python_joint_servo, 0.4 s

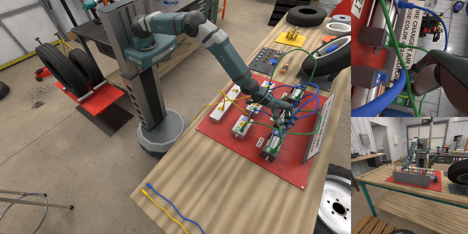R joints -2 72 59 -20 -60, 892 9 971, 65 -50 -57, 68 72 15, 2, tips 12 33 125, 24 51 126, 7 49 125. Torso joints 738. Base. Camera 808 -576 1570, -45 44 -78, 77 63 -8
arm.servo_j([-0.037, 1.255, 1.038, -0.350, -1.053])
arm.gripper.move(0.002)
arm.move_thumb(0.012, 0.033, 0.125)
arm.move_index(0.024, 0.051, 0.126)
arm.move_middle(0.007, 0.049, 0.125)
torso.move(0.738)
base.move(0.000, 0.000, 0.000)

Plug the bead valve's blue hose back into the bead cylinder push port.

arm.servo_j([-0.035, 1.239, 1.045, -0.342, -1.054])
arm.gripper.move(0.000)
arm.move_thumb(0.017, 0.053, 0.119)
arm.move_index(0.021, 0.042, 0.122)
arm.move_middle(0.006, 0.043, 0.122)
